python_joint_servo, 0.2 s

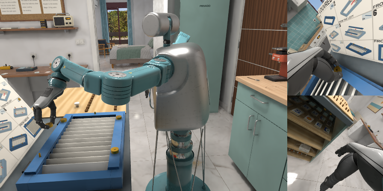R joints 27 111 -79 142 -10 -33 103, 261 -394 795, -8 0 -100, 100 0 -8, 96, tips 15 -12 123, 21 106 124, 4 106 125. L joints 107 82 -89 108 57 -107 101, 443 537 997, 0 -1 -100, -14 -99 1, 18, tips 16 -29 124, 22 -62 125, 4 -62 125. Torso joints 248. Base. Camera -103 1096 1340, 27 -90 -33, -96 -28 -2
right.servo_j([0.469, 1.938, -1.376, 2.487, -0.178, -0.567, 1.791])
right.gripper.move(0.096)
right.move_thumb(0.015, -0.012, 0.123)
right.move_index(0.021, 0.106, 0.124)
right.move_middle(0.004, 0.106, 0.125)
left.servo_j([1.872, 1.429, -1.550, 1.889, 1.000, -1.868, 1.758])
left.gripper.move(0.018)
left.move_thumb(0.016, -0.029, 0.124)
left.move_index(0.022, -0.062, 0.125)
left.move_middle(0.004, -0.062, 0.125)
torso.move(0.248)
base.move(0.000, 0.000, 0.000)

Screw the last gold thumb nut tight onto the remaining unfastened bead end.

right.servo_j([0.468, 1.938, -1.375, 2.487, -0.177, -0.569, 1.790])
left.servo_j([1.856, 1.506, -1.531, 1.805, 0.962, -1.845, 1.699])
left.gripper.move(0.003)
left.move_thumb(0.017, -0.044, 0.120)
left.move_index(0.021, -0.052, 0.122)
left.move_middle(0.004, -0.057, 0.123)
